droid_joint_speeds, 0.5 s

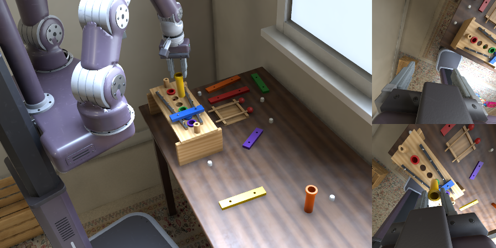R joints -31 32 23 93 -1 32 -14, 412 18 983, 0 -1 -100, 71 -70 1, 33. L joints 23 5 28 113 0 34 -23, 345 313 1063, 0 0 -100, 0 -100 0, 94. Torso joints 793. Base. Camera -196 -965 1743, 40 64 -65, 80 -60 -10

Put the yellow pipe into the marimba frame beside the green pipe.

[-0.07, 0.14, 0.03, -0.09, 0.00, -0.08, 0.07, 0.76, 0.00, 0.00, 0.00, 0.00, 0.00, 0.00, 0.00, 0.00, 0.000, 0.000, 0.000, 0.000]
